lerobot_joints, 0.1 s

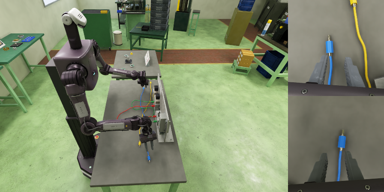R joints 8 24 -11 85 1 -85 83, 511 -383 70, 12 -40 -91, -96 -28 0, 30. L joints 8 23 -17 86 9 -86 79, 512 348 69, 13 40 -91, 95 -32 0, 30. Torso joints 910. Base. Camera 428 -965 1060, 5 76 -65, 100 -5 2
{"right_j1.pos": 7.8, "right_j2.pos": 23.6, "right_j3.pos": -11.4, "right_j4.pos": 84.7, "right_j5.pos": 0.7, "right_j6.pos": -85.0, "right_j7.pos": 82.9, "right_grip.pos": 28, "left_j1.pos": 8.3, "left_j2.pos": 22.9, "left_j3.pos": -17.4, "left_j4.pos": 86.1, "left_j5.pos": 8.6, "left_j6.pos": -86.0, "left_j7.pos": 78.8, "left_grip.pos": 28, "t1.pos": 910.3, "forward.pos": 0.0, "left.pos": 0.0, "turn_left.pos": 0.0}

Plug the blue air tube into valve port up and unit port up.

{"right_j1.pos": 9.1, "right_j2.pos": 23.7, "right_j3.pos": -10.5, "right_j4.pos": 80.8, "right_j5.pos": 3.2, "right_j6.pos": -85.1, "right_j7.pos": 85.0, "right_grip.pos": 28, "left_j1.pos": 9.5, "left_j2.pos": 22.8, "left_j3.pos": -16.2, "left_j4.pos": 82.3, "left_j5.pos": 10.8, "left_j6.pos": -86.3, "left_j7.pos": 81.0, "left_grip.pos": 28, "t1.pos": 910.3, "forward.pos": 0.0, "left.pos": 0.0, "turn_left.pos": 0.0}
